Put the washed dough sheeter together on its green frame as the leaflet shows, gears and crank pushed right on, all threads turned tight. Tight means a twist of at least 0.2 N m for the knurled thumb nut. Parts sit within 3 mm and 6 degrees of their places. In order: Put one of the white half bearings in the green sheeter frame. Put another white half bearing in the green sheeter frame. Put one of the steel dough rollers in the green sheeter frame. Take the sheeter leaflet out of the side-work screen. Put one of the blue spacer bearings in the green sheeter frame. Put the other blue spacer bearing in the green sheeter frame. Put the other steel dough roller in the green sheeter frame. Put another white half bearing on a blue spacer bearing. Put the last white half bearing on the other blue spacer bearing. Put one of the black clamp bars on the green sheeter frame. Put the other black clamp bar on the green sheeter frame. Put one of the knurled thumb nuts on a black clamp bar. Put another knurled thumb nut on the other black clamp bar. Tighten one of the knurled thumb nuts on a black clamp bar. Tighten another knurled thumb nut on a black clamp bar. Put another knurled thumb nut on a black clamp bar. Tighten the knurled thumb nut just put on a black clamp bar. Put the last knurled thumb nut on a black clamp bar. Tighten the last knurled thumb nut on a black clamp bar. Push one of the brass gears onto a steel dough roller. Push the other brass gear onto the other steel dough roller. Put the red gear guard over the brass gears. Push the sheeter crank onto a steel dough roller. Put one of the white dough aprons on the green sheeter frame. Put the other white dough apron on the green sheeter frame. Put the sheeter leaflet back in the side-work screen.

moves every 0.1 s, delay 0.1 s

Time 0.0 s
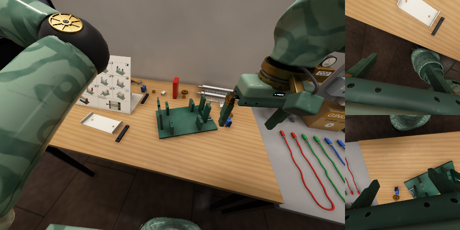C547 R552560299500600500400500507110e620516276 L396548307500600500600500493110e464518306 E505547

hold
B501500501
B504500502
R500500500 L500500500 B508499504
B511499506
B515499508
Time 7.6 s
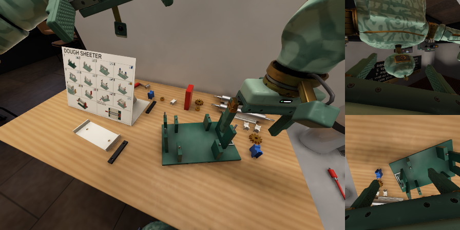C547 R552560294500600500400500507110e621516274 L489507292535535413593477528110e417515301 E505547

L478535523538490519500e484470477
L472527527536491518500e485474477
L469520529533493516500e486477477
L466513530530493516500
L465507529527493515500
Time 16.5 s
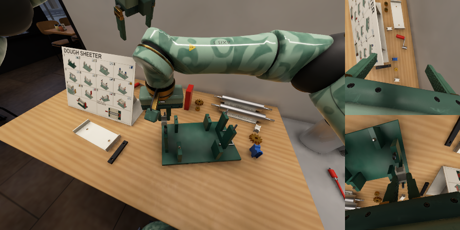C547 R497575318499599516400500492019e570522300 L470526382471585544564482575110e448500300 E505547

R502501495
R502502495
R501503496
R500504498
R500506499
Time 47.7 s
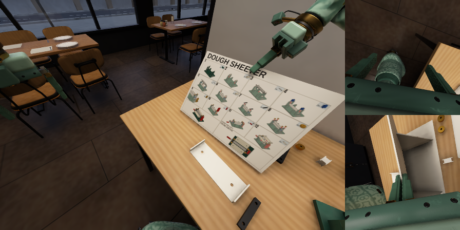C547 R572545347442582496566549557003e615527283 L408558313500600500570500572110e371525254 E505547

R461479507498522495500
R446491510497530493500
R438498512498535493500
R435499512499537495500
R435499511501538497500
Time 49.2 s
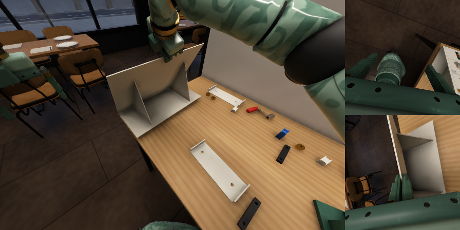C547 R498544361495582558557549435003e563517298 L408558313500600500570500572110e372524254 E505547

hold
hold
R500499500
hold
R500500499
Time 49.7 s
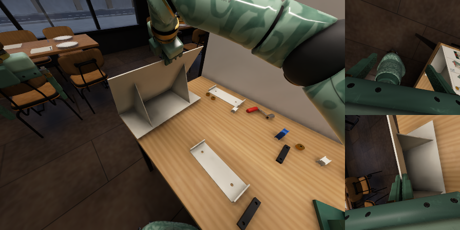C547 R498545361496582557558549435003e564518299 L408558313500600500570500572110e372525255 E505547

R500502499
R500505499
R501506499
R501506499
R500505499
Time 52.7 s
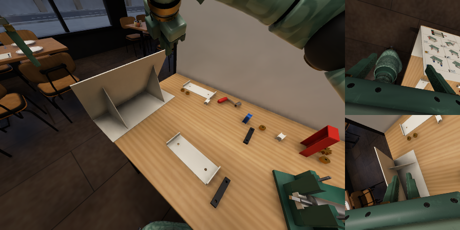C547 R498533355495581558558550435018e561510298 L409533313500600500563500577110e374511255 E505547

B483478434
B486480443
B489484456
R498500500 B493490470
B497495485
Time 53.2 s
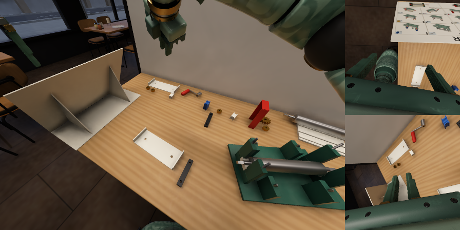C547 R498533355495581558557550435018e563510297 L408533313500600500563500577110e375511256 E505547

B499495488
B498490478
B496484461
B495478447
B494474437
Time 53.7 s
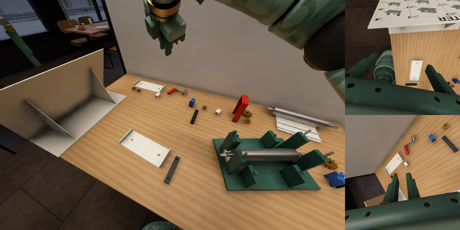C547 R498533355495581558558550435018e562510298 L409533313500600500563500577110e374511255 E505547

B494472432
B493472431
B493474436
B495477445
B496482457
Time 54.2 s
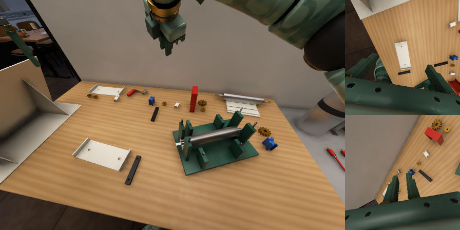C547 R498533355495581558557550435018e561510298 L408533313500600500563500577110e374511255 E505547

B498489473
hold
hold
hold
hold
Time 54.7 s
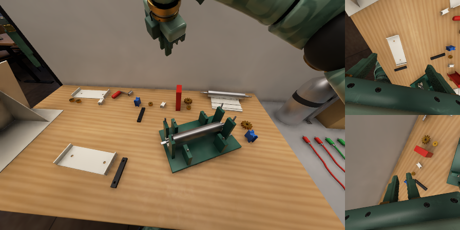C547 R498533355495581558558550435018e565510296 L409533313500600500563500577110e377511257 E505547

hold
hold
hold
R509500496498498498520 L505505505500494500460
R520500491496495496500 L511512513500487500460
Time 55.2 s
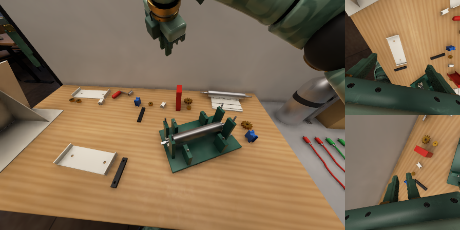C547 R498533355495581558558549435018e565510296 L409533313500600500563500578105e377511257 E505547

R535501486494491494500 L520523525500476500460
R546501482491487492500 L526532535500467500468
R553501479489485490500 L531537541500461500500
R556502478489484490500 L533539543500459500500
R556505476489483491500 L533540544501458500500
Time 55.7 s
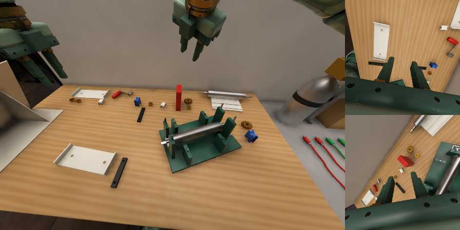C547 R520534347496589546577532444038e582508293 L421548330500600499514501599038e381516271 E505547

R556510476488483492500 L533541544501458500500
R557519476488483492500 L533540544501458500500
R556528477488483493500 L533540545501458500500
R555536476488482494500 L533540545501457500500
R555539476488482495500 L533540544501457500500
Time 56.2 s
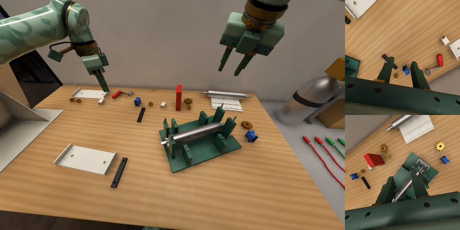C547 R550544336497596527594512468038e607510284 L438570354500600499441501581038e397526293 E505547

R555540477488482495500 L532539543502459500500
R554540476488482496500 L531538542502461501500
R553540477489483497500 L525534534501468501500
R550541478490484497500 L517529523501477501500
R539543482491487498500 L508519512502488500500
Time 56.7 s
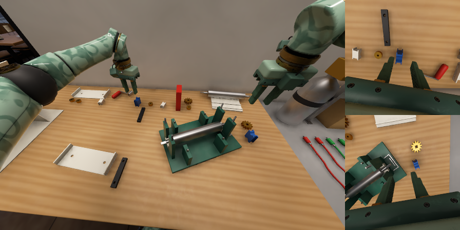C547 R575563325498600509600502495038e626521269 L452588373500600498405501530038e423538307 E505547

R525544487494491499500 L502510505502496500500
R512545493497495499500 L499504502
R504544497 L500501500
R501536499
R500525499
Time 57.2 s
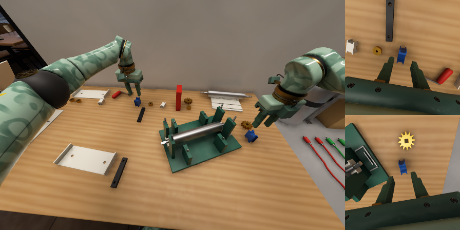C547 R588589320500600500599500510038e633531263 L454594376500600500402500520038e428541309 E505547

R500513499
hold
hold
hold
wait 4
R501507499 L501506499
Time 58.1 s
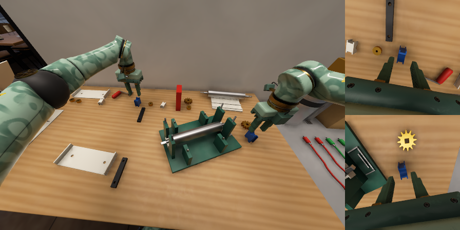C547 R588594320500600500600500510038e633535264 L454594376500600500402500520038e428541309 E505547

R501514500500500501500 L502514499
R501519500 L502520499
R501520499 L501520500
R500516499 L500517499
R500511499 L500513499
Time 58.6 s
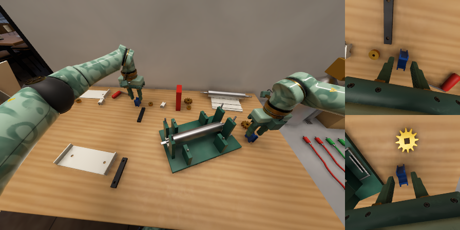C547 R588602320499600500600501510038e633538264 L455602376500600500402500520038e428545309 E505547

R499505499 L500507499
L500502500
R500499500
R500500500500500500476 L500499499501500501476
L500499499
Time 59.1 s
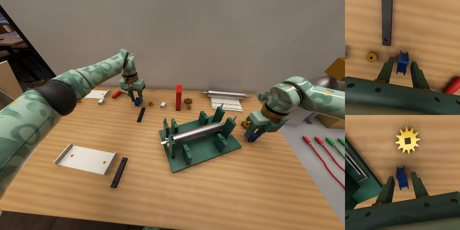C547 R588604321499600500600501510038e633539264 L455605376500600500402500520038e429547309 E505547

R500499499 L499499500500500500500
hold
hold
R500499499501500500494 L500499499500500500495
hold
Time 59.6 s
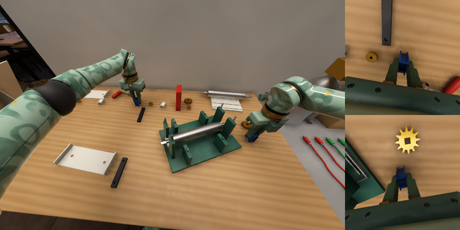C547 R588604321499600500600501510019e633539264 L455605376500600500402500520019e429547309 E505547

L500500499500500500504
R500500500 L500500500
hold
hold
R500491500 L500492499
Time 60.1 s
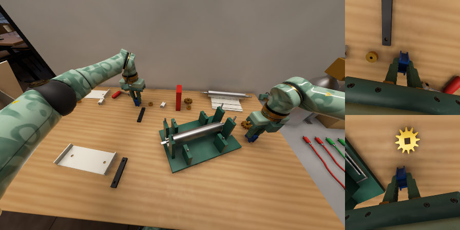C547 R588604321499600501600501510019e633539264 L455605376500600500402500520019e429547309 E505547

R500482500 L500482499
R499469500 L499468499
R498459500 L500459498
R494454501499499500500 L503453495500504500500
R486453503499497500500 L507453489500511500500
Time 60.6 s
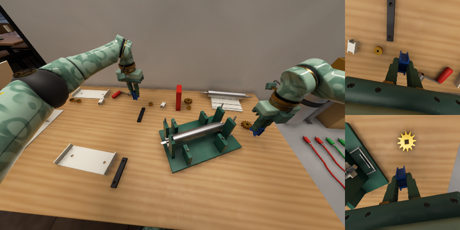C547 R588590321499600501599501510019e633535263 L455591376500600501402500520019e428540309 E505547

R469454507499494500500 L515453477500525500500
R452456511499490500500 L522453465499537500500e483476492
R442467513499488500500 L527456456499546500500
R441480513500488500500 L531463452499551500500
R454495510500490500500 L533476450499553500500
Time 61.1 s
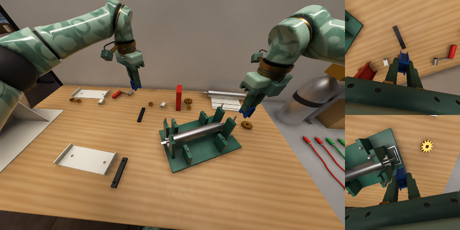C547 R566569325499600499597501526019e622523276 L466567360499600502431498572019e421527306 E505547

R470505506500493501500 L533488450498553500500
R485508503 L533496450498554500500
R495505501 L533499450498554500500
R500502500501500500500 L533499450499553499500
L533499450499553499500e511497503
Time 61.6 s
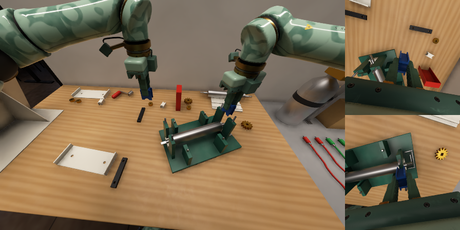C547 R555571328499600498594502534019e612522284 L483563334499600501521499598019e419520303 E505547

L533500450499553499500e517499505
R500499499 L532501452499552500500
R500499499 L528504459499544500500
L522509468499534499500
L513517481499520499500
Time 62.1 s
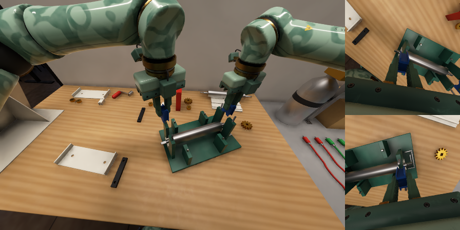C547 R555571328499600499594501534019e612523284 L499564311499600501589500546019e427518305 E505547

L505522492499509499500
L501515497
L500505499
hold
hold
hold
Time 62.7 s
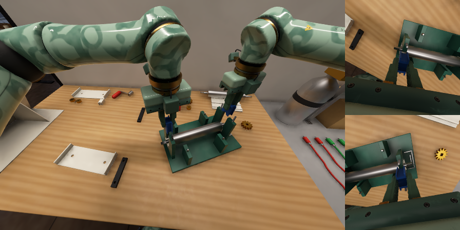C547 R555571328499600499594501534019e612523284 L501571308500600500594500534019e429522307 E505547

hold
R500501498 L500501499
R500502497 L501503499
R500503497 L501505499501501501500
R500503497 L501506499
R500504498 L501506499
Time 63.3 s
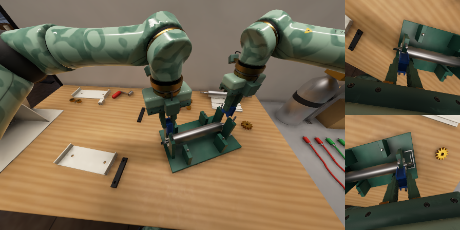C547 R555572327499600499594501534019e613523284 L501572308500600501594500534019e429522307 E505547

R500505499 L501505499
R500508499 L500505500
R500511499 L500507500
R500516499 L500512499
R499521499 L500517499
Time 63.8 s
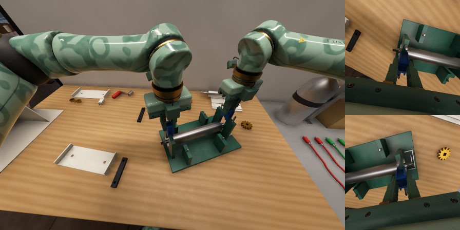C547 R555577327499600499594501534019e613525284 L502576308500600501594500534019e430524308 E505547

R499524499 L499522499
R499523499 L499523500
R500518499 L500521500
R500512499 L500518500
R499505499 L500512500
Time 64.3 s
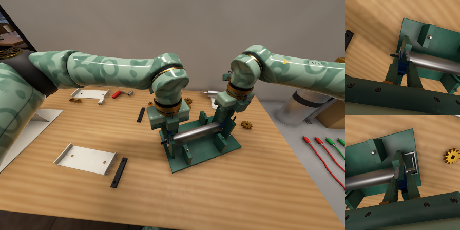C547 R555588327499600499594501533019e614532285 L502587308499600501594500534019e430531309 E505547

R499502499 L500505500
hold
hold
R499501499500500500510 L500501500500500500510
hold
hold
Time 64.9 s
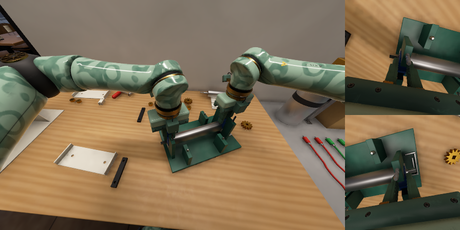C547 R555589327499600499594501533019e614532285 L502590308500600501594500534019e430532309 E505547

hold
hold
hold
R500495500 L499495499
R501488500 L499488499
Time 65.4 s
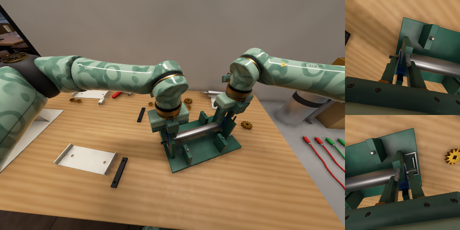C547 R555589327499600499594501533029e614533285 L502590308500600501594500534029e430533309 E505547

R500476499 L500476499e500489499
R500464500 L500464499
R500456500 L500457499
R500453500 L500455499
R499461499 L501461499
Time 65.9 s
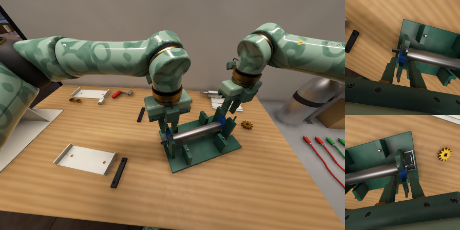C547 R555575327499600499594501533029e614525284 L501575308500600501594500534029e430524307 E505547

R500474500 L501470500
R500487500 L500482500
R500495500 L500492500
hold
hold
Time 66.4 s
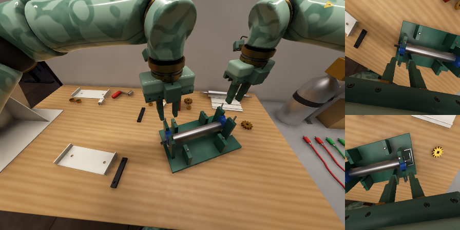C547 R555562327499600499594501534029e612518283 L502562308500600501594500534029e430516305 E505547

L500500499
R500499499
B500500503
B500500513
B500499527
B500499541
B499500553
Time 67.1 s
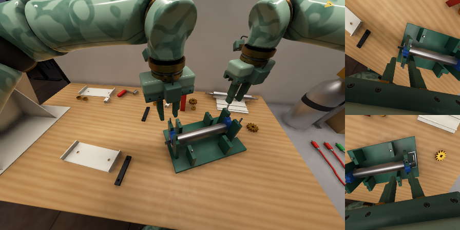C547 R555562327499600499594501534029e613518281 L502562308499600501594500534029e432516306 E505547

B499500563
B499499571
B500499575
B500500575
B499500572
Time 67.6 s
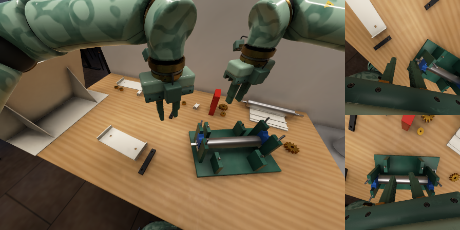C547 R555562327499600499594501534029e614518280 L502562308500600501594500534029e433516307 E505547

B499499567
B500499558
B500500547
B500500534
B500500520
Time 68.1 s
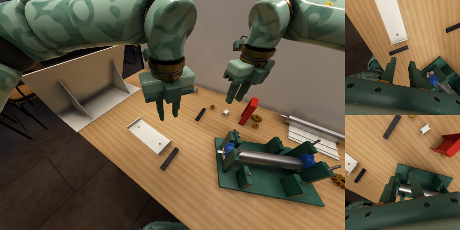C547 R555562327499600499594501534029e613518281 L502562308500600501594500534029e432516306 E505547

hold
hold
hold
hold
E499500
E485496
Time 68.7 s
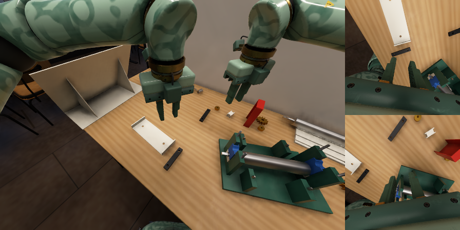C547 R555562327499600499594501534029e612518283 L502562308500600501594500534029e430516305 E505547

E458489
E423480
E392473
E372468
E367467
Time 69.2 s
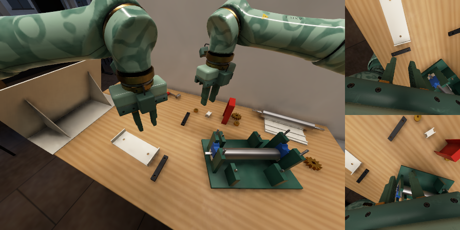C543 R529564335500600499582501557029e595519308 L482563304499600501582500557029e414517283 E490543

E377469
E403475
E438484
hold
hold
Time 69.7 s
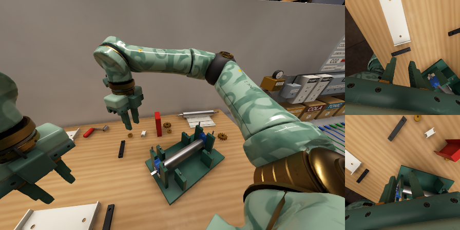C535 R469566330500600499539501592029e539522343 L447566278499600500539500592029e400520224 E457535

hold
hold
hold
hold
R507502506500506500529
R515504515500513500500
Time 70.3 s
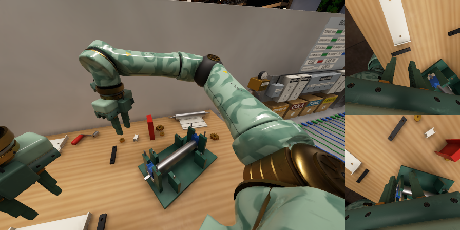C534 R462567327500600499533501594033e531522345 L443567274499600500532500595029e401520216 E453534

R528508527500523500500
R538512537500532500500
R544514544500538500500
R546514547501540499500
R547515547501540499500
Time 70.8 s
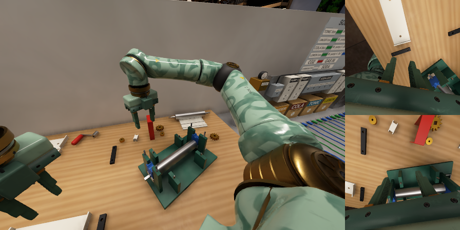C534 R477572343500600499571501570058e548528348 L443567274499600500532500595029e401520216 E453534

R547515547501540499500
R547515548501540499500
R546515547501540499500
R547515547501541500500
R547514548501541500500
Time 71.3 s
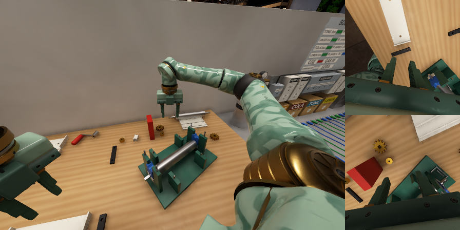C534 R503581371500600499600500496058e569535347 L443567274499600500532500595029e401520216 E453534

R547514548501540499500
R546515548501540499500
R546515548502541499500
R547514548502541499500
R546513547502540499500
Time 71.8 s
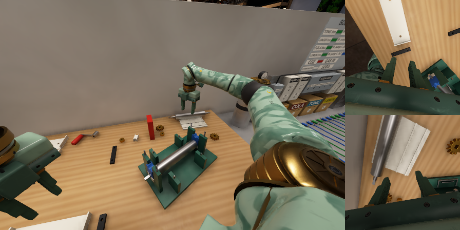C534 R527589397500600499570499428058e577540345 L443567274499600500532500595029e401520216 E453534

R543513544502537500500
R534515535502529500500
R522515524502520499500
R511511513501510499500
R503507505
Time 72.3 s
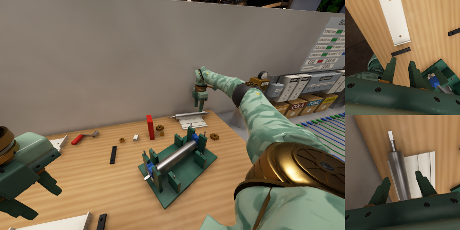C534 R545597415500600499523499403058e570543347 L443567274499600500532500595029e401520216 E453534

R499503501501500500500
hold
hold
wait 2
R499499499
hold
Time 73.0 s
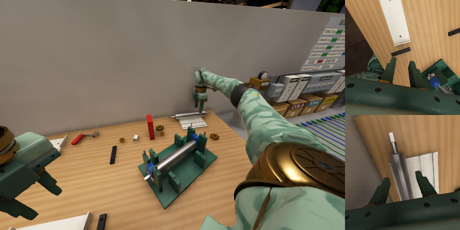C534 R545599416500600500523500403058e569544348 L443567274499600500532500595029e401520216 E453534

hold
hold
R495503499
R489507499
R482512499
R477517498500501500500
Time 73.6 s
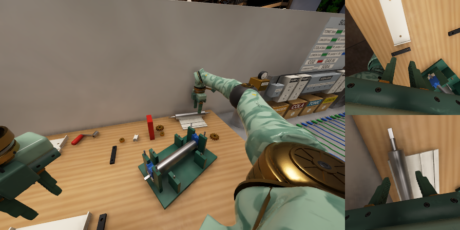C534 R542600416500600500523500403058e568545348 L443567274499600500532500595029e401520216 E453534

R477520497
R482519497
R488514497501500501500
R492508498
R497503499
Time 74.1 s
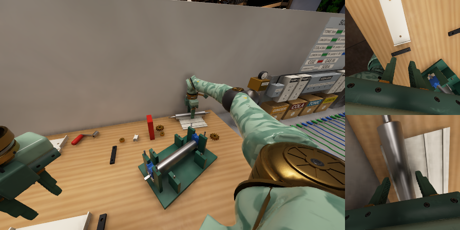C534 R532610414500600500522500402058e563549349 L443567274499600500532500595029e401520216 E453534

hold
hold
R501500499500500500470
hold
hold
